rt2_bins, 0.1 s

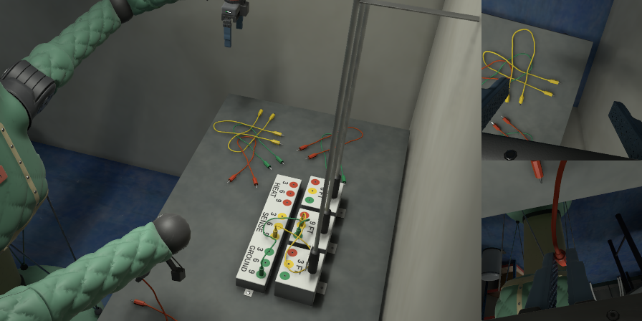R 546 -139 151, -60 -4 -80, 5 -100 1, 11. L 539 719 302, 0 0 -100, 0 100 0, 110. Base. Camera 1031 -835 1249, -21 71 -68, 95 30 1

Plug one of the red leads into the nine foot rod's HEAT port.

0 131 145 138 127 118 126 255 128 128 128 128 128 128 0 128 128 128
